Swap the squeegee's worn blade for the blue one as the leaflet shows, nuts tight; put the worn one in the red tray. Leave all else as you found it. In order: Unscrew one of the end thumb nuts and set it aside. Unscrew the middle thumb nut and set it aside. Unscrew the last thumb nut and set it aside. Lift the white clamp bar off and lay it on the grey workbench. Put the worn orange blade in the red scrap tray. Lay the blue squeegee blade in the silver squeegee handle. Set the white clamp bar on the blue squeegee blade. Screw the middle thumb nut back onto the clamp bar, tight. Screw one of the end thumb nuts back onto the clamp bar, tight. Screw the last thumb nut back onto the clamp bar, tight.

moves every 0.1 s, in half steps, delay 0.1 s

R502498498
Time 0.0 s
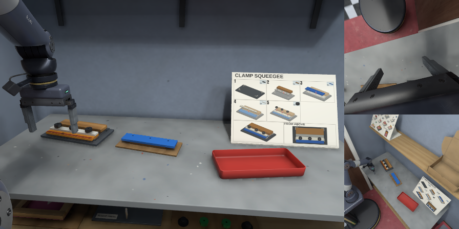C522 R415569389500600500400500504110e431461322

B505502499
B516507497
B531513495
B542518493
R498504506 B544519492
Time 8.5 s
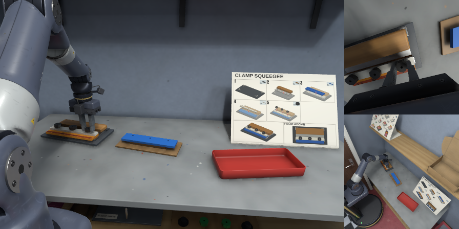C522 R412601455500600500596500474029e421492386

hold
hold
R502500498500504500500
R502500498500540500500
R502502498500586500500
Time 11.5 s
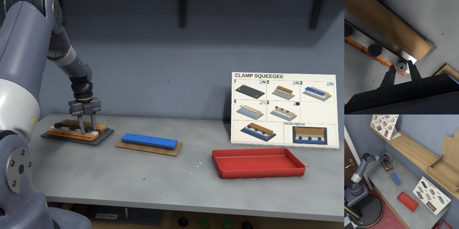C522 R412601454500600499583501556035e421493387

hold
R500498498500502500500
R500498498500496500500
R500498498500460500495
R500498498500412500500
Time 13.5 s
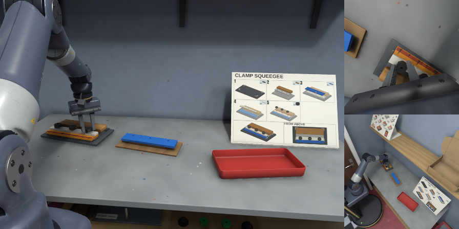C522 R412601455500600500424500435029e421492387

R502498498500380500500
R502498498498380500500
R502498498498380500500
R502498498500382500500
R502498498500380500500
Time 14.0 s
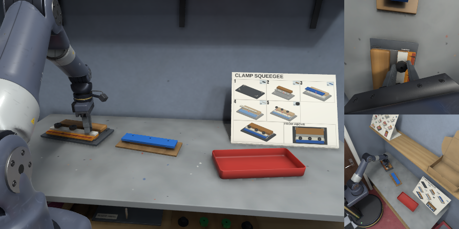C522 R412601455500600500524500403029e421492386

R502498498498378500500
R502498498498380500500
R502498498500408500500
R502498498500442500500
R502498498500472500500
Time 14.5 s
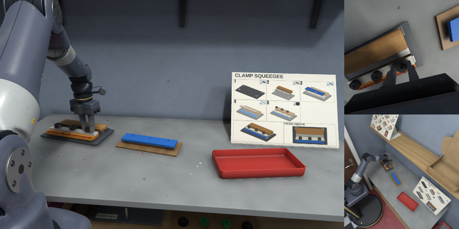C522 R412601455500600500594500466029e421492386

hold
hold
R500498498500500500510
R500498498500500500507
hold
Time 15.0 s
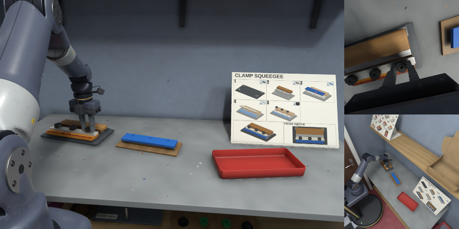C522 R412601455500600500597500474034e421492386

hold
R502498498500504500500
R502498498500540500500
R502498498500586500500
R500498498502614500500
R500498498502620500500
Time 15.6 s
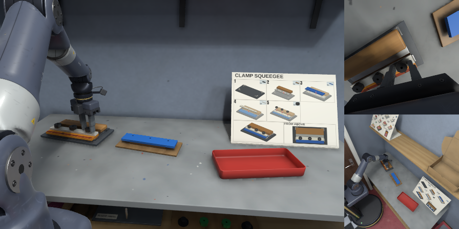C522 R412601455500600500584500445036e421492387

R500498496500620500500
R502498498500618500500
R502498498500620500500
R502498498500618500500
R502498498500618500500
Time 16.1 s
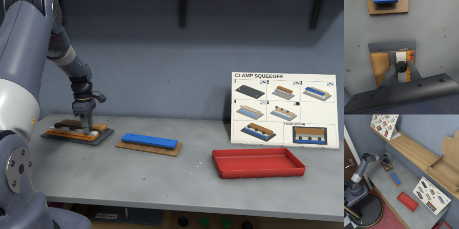C522 R412601455500600500487500401036e421492386

R500498498500620500500
R500498498502622500500
R500500498502620500500
R502498496500620500500
R502498498500620500500
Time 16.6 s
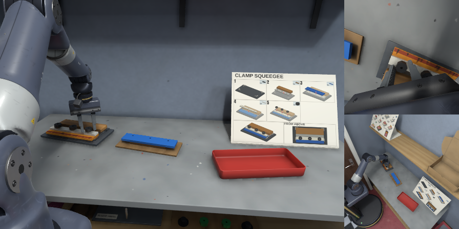C522 R412601455500600500405500468036e421492386

R502498498500618500500
R500498498500618500500
R500498498500620500500
R500498498502620500500
R502498498502620500500
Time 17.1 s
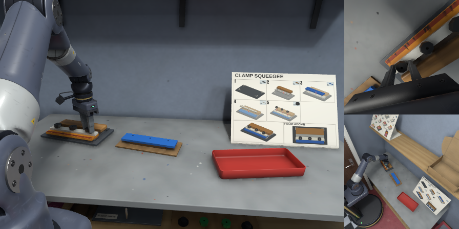C522 R412601455500600499430500571036e421493387

R502498498500622500500
R500498498500620500500
R500498498500620500500
R500498498502620500500
R502498498502616500500
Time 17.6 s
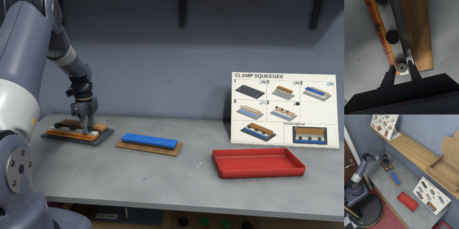C522 R412601455500600499534501594036e421493387

R502498496500592500500
R502498498500556500489
R500498498500528500500
R500498498
hold
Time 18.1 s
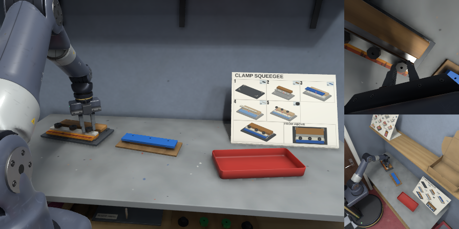C522 R412601455500600500587500550029e421492387

R500498498500496500500
R500498498500460500496
R500498498500412500500
R500498498500388500500
R500498498500380500500
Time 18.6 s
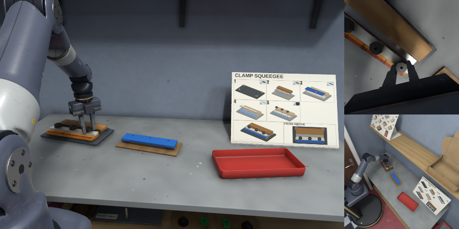C522 R412601455500600500567500574029e421492387

R500498498500380500500
R500498498500382500500
R500498496500380500500
R500498496500382500500
R500498498500382500500
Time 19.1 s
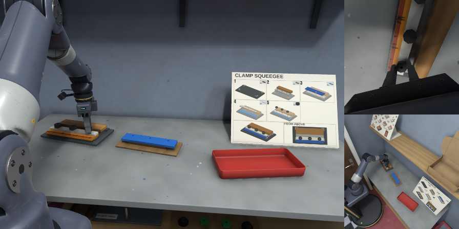C522 R412601455500600500463500593029e421492386

R500498498498378500500
R500498498498380500500
R500498498498380500500
R502498498498380500500
R502498498500380500500
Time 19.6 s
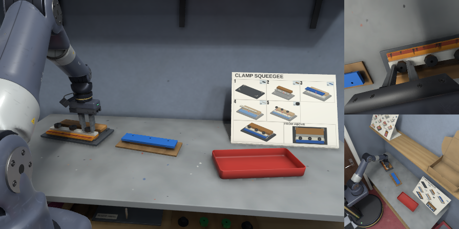C522 R412601455500600500400500508029e421492386

R502498498500380500500
R502498498500380500500
R502498498500380500500
R502498498500380500500
R502498498500380500500
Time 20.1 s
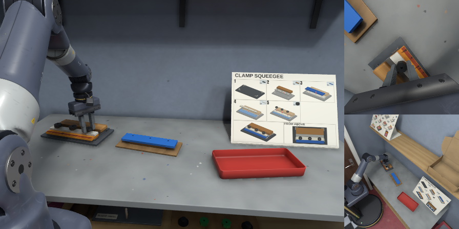C522 R412601455500600500449500414029e421492386

R502498498500378500500
R502498498500380500500
R502498498500380500500
R502498498500378500500
R502498498500384500500
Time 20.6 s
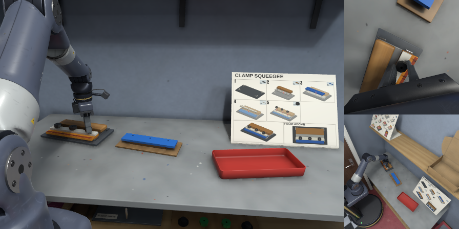C522 R412601455500600500556500417029e421492386

R502498498500410500500
R502498498498442500500
R502498498498472500500
hold
hold
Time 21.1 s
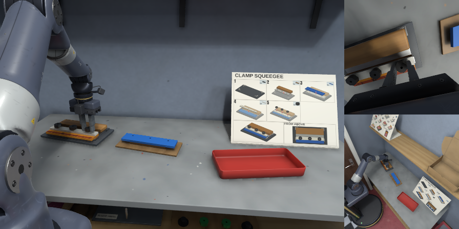C522 R412601454499600500596501473029e421492386

R500498498500500498510
R500498498500500498507
hold
hold
R502498498500504500500
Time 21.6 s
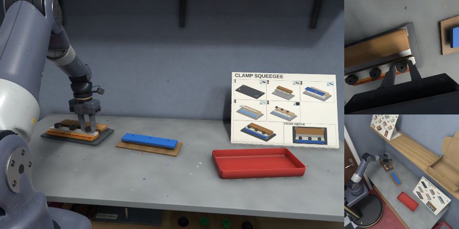C522 R412601455500600500596500474036e421492386

R502498498502540500500
R502498498502586500500
R500498498500614500500
R500498498500622500500
R502498498500620500500
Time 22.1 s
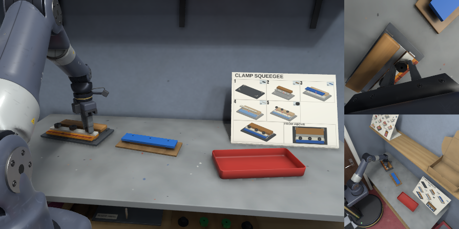C522 R412601455500600500561500421036e421492386

R502498498502620500500
R502498498502620500500
R500498496500618500500
R500498498500618500500
R500500498500620500500
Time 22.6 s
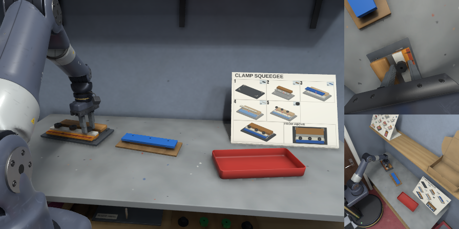C522 R412601454500600500456500410036e421492386

R502498498500622500500
R502498498500622500500
R502498498502618500500
R500498498502620500500
R500498498500622500500
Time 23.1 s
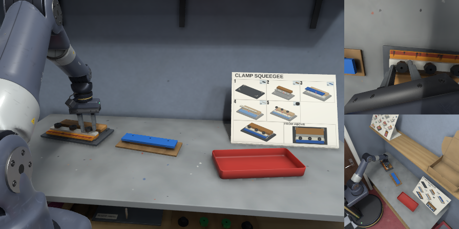C522 R412601455500600500400500500036e421492386

R500498498500622500500
R502498498500620500500
R502498498502618500500
R502498498502620500500
R500498496500618500500
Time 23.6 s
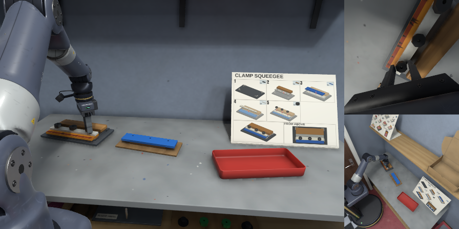C522 R412601455500600500457500590036e421492387

R500498496500620500500
R500498498502620500500
R502498498502622500500
R502498498500616500500
R502498498500592500500
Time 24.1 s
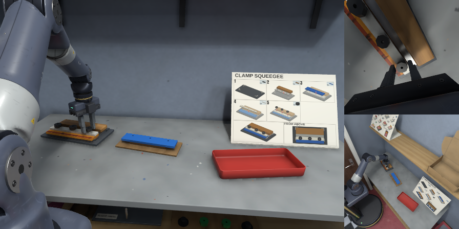C522 R412601454500600500562500578036e421492386

R500498498500558500489
R500498498500528500500
hold
hold
R500498498500496500500
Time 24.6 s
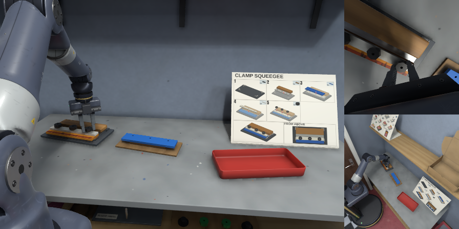C522 R412601454500600500587500549029e421492386

R500498498500460500500
R500498498500412500500
R500498498500388500500
R500498498500382500500
R500498498500382500500
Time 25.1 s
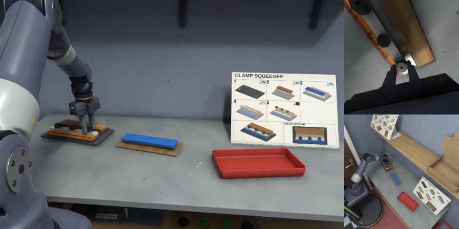C522 R412601455500600500540500592029e421492386

R500498498500380500500
R500498498500380500500
R500498498500380500500
R500498498500380500500
R500498498498380500500
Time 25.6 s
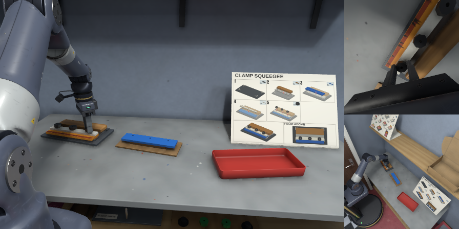C522 R412601455500600500434500575029e421492386

R500498498498382500500
R500498498498382500500
R502498496500380500500
R502498496500380500500
R502498498498382500500
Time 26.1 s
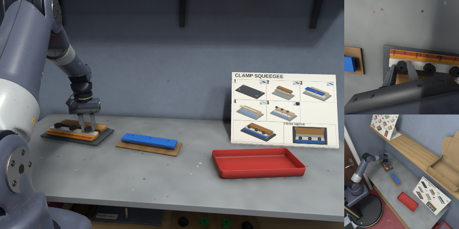C522 R412600455500600501403500474029e421492386

R502498498498380500500
R502498498500380500500
R502498498500380500500
R502498498500380500500
R502498498500380500500
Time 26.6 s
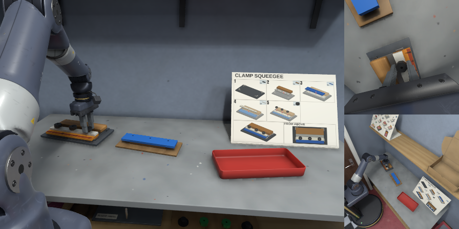C522 R412600455500600500481500402029e421492386

R502498498498380500500
R502498498498378500500
R502498498500380500500
R502498498500382500500
R502498498500410500500
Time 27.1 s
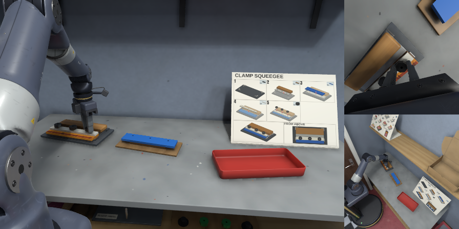C522 R412600455500600500580500440029e421492386

R502498498500444500500
R502498498500472500500
R500498498500490500500
hold
hold
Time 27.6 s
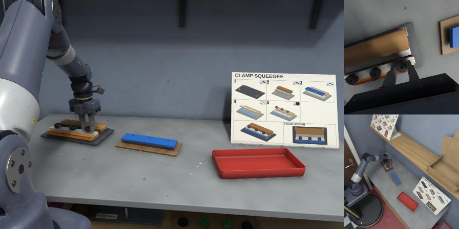C522 R412600455500600500596500473029e421492386

R502498498500500500510
R502498498500500500507
hold
hold
R500500498500518500500
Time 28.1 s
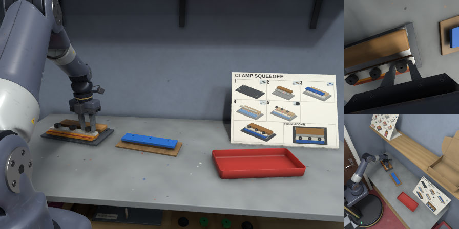C522 R412600455500600500596500474036e421492386

R500498498500564500500
R500498498500602500500
R502498498500616500500
R502498498500622500500
R502498498502620500500
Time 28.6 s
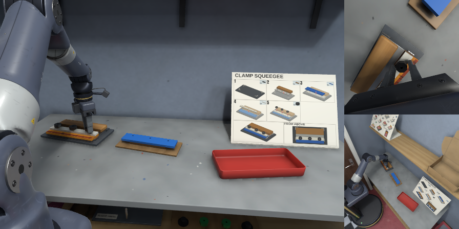C522 R412600455500600500552500415036e421492386

R500498498502622500500
R500498496500622500500
R500498498500618500500
R502498498500620500500
R502498498500620500500
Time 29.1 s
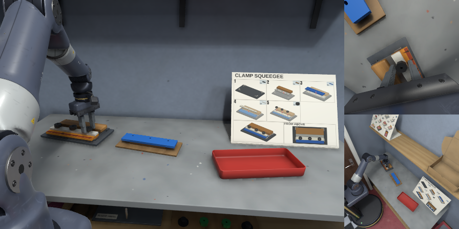C522 R412600455500600500446500416036e421492386

R502498498500620500500
R500498498500620500500
R500498498500620500500
R500498498500622500500
R502500498502620500500
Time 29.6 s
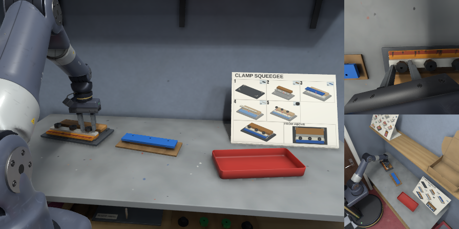C522 R412600455500600500401500511036e421492386

R502500498502622500500
R502498498500620500500
R500496498500618500500
R500498498500620500500
R500498496502618500500
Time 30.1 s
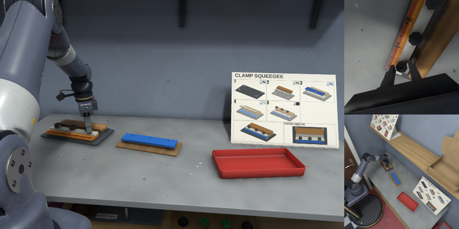C522 R412600455500600500467500594036e421492386

R502498498502620500500
R502498498500620500500
R502498498500618500500
R500498498500608500500
R500498498500576500500
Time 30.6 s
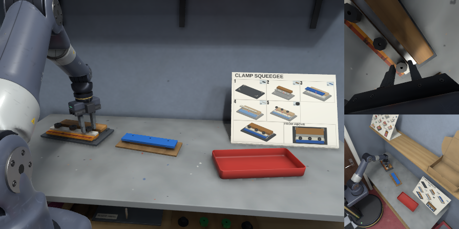C522 R412600455500600500570500572036e421492386

R500498498500542500488
R502498498500516500500
hold
hold
R500498498502482500500
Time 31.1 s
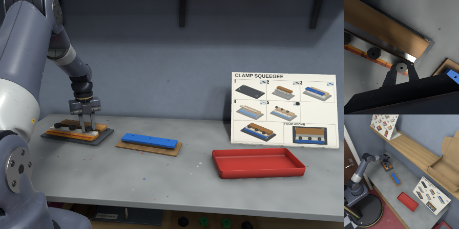C522 R412600455500600500587501550029e421492386

R500498498500436500500
R500498498500396500500
R502498498500382500500
R502498498500382500500
R502498498500378500500
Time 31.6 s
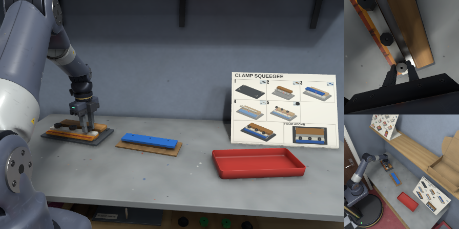C522 R412600455500600500530500595029e421492386

R502498498500378500500
R502498498500380500500
R502498498500380500500
R502498498498378500500
R502498498498380500500
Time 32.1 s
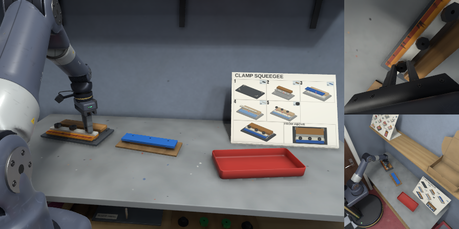C522 R412600455500600500427500568029e421492386

R500498498500380500500
R500498498500380500500
R500498498500380500500
R502498498500382500500
R502498498500380500500
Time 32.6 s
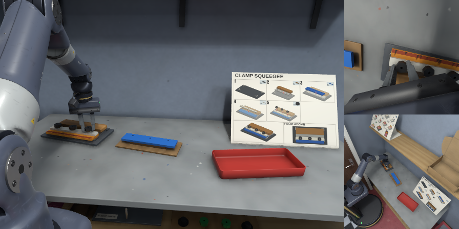C522 R412600455500600500407500464029e421492386

R502498498500380500500
R500498498498378500500
R500498498500380500500
R502498498500382500500
R502498498500382500500
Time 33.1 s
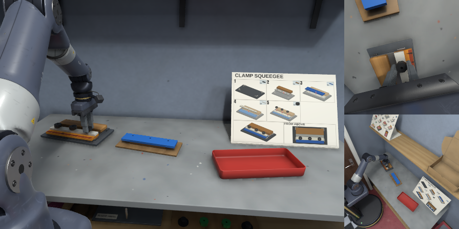C522 R412600455500600500492500400029e421492386

R500498498500380500500
R500498498500380500500
R500496496500380500500
R502496498500392500500
R502494498500426500500
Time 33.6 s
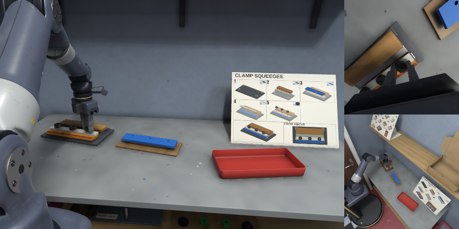C522 R412600455500600500585500448029e421492386

R502494498500458500500
R500496498500482500500
hold
hold
hold
R502484498500508502500
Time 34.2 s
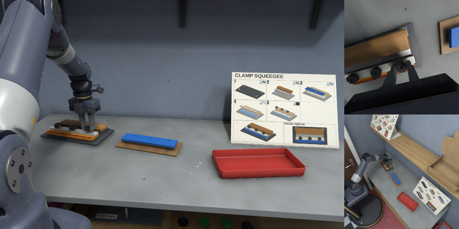C522 R412599455500600500597500474029e421492386

R502474502502518502500
R504478508502546500500
R505492512500576500500
R507498516500594500500
R507498518500602500500
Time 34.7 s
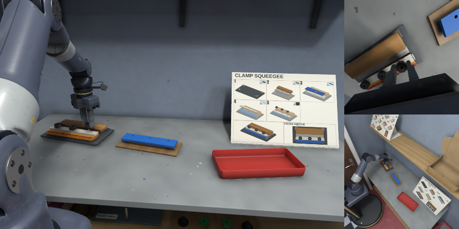C522 R412596456500600500582500443029e422491386

R507498516500602500500
R507498518500604500500
R507498518502604500500
R507500518502604500500
R507498518500604500500
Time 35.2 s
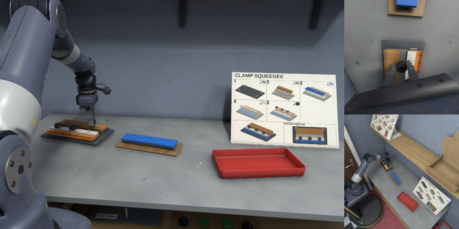C522 R414596462500600500500500400029e422495389

R507496518500606500500
R507498518500604500500
R507500518500602500500
R505504514500588500500
R504508510502570500500
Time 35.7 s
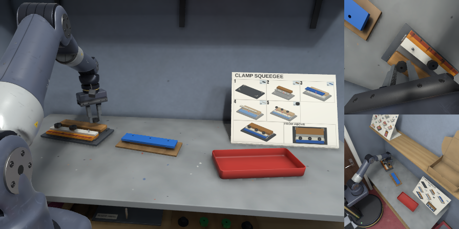C522 R415596467500600500417500443029e423500392

R504514504502540500500
R502520500500514500500
R502516500
R500508500500502500512
hold
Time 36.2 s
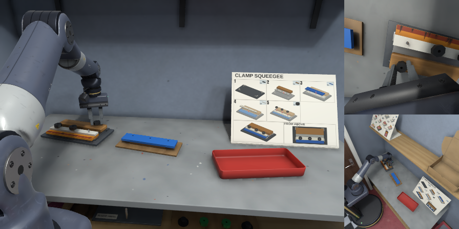C522 R416600469500600500403500474029e423504394

hold
hold
hold
hold
R502480498
R498462496502508500500
